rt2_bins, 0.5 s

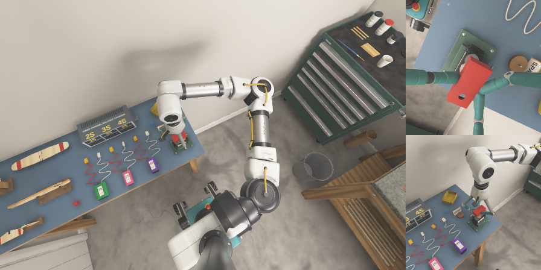R 456 -89 73, 3 0 -100, 100 -7 3, 22, tips 0 -26 165, 4 13 162, -5 12 163. Camera 135 -35 892, 31 -18 -93, -51 -86 0

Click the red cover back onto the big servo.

0 128 128 125 127 122 128 244 128 128 128 129 127 128 127 128 128
